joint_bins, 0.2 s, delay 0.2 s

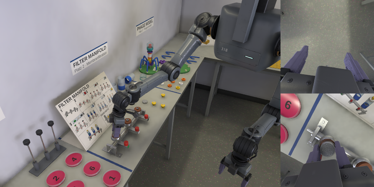R joints 43 3 -5 48 -5 -80 33, 693 -267 108, 18 -9 -98, -42 -91 0, 39. L joints 1 1 2 100 6 -101 -8, 438 275 61, 0 0 -100, 0 -100 0, 94. Torso joints 524. Base. Camera 1116 437 904, -54 -63 -56, -76 65 0

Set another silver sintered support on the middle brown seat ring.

128 128 128 130 128 127 128 143 128 128 128 128 128 128 128 255 128 128 128 128
